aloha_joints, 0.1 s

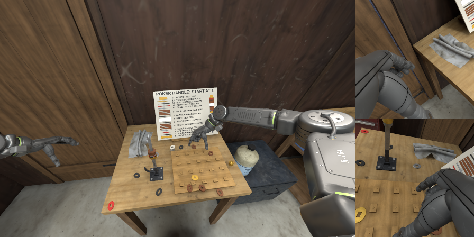R joints 93 53 -113 88 131 -54 -34, 496 -198 133, -39 11 -91, 52 85 -12, 53, tips 13 -5 105, 12 85 105, 5 37 62, -8 34 55, -18 33 50. L joints 110 78 -120 94 117 -44 -6, 521 370 202, -9 -33 -94, -97 26 0, 81, tips 13 10 103, 18 -89 104, 3 -90 105, -11 -90 102, -24 -88 86. Torso joints 719. Base. Camera 138 -17 621, 76 -16 -62, -21 -98 0
[1.922, 1.362, -2.093, 1.633, 2.047, -0.760, -0.107, 1.00, 0.013, 0.010, 0.103, 0.018, -0.089, 0.104, 0.003, -0.090, 0.105, -0.011, -0.090, 0.102, -0.024, -0.088, 0.086, 1.628, 0.918, -1.966, 1.533, 2.284, -0.937, -0.593, 0.66, 0.013, -0.005, 0.105, 0.012, 0.085, 0.105, 0.005, 0.037, 0.062, -0.008, 0.034, 0.055, -0.018, 0.033, 0.050, 0.719, 0.000, 0.000, 0.000]

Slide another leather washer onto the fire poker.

[1.922, 1.362, -2.093, 1.633, 2.047, -0.760, -0.107, 1.00, 0.013, 0.010, 0.103, 0.018, -0.089, 0.104, 0.003, -0.090, 0.105, -0.011, -0.090, 0.102, -0.024, -0.088, 0.086, 1.628, 0.918, -1.966, 1.533, 2.284, -0.937, -0.593, 0.76, 0.013, -0.010, 0.103, 0.012, 0.089, 0.104, 0.005, 0.037, 0.062, -0.008, 0.034, 0.055, -0.017, 0.033, 0.050, 0.719, 0.000, 0.000, 0.000]
